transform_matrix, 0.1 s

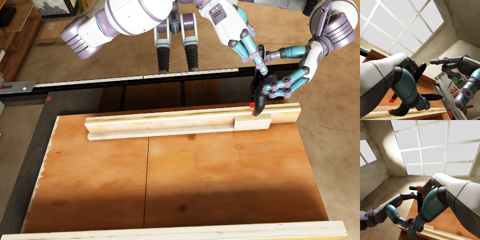R 771 261 364, 0 64 -77, 100 0 1, 86, tips 22 -15 151, 22 129 153, 9 54 93. L 783 294 289, 0 -98 -22, -100 1 0, 93, tips 21 1 153, 30 -116 154, 7 -109 155. Camera 1292 92 814, -57 -6 -82, 2 100 -9
right matrix: -0.005 1.000 0.004 0.771 0.766 0.002 0.643 0.261 0.643 0.006 -0.766 0.364; gripper: 0.086; thumb: 0.022 -0.015 0.151; index: 0.022 0.129 0.153; middle: 0.009 0.054 0.093
left matrix: -0.004 -1.000 -0.005 0.783 -0.216 0.005 -0.976 0.294 0.976 -0.003 -0.216 0.289; gripper: 0.093; thumb: 0.021 0.001 0.153; index: 0.030 -0.116 0.154; middle: 0.007 -0.109 0.155

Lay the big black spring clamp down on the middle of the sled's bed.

right matrix: -0.004 1.000 0.000 0.766 0.766 0.003 0.643 0.212 0.643 0.003 -0.766 0.381; thumb: 0.022 -0.014 0.152; index: 0.022 0.130 0.153; middle: 0.009 0.055 0.092
left matrix: -0.015 -1.000 -0.011 0.797 -0.310 0.015 -0.951 0.270 0.951 -0.011 -0.310 0.292; gripper: 0.078; thumb: 0.024 -0.044 0.149; index: 0.030 -0.087 0.153; middle: 0.007 -0.091 0.153
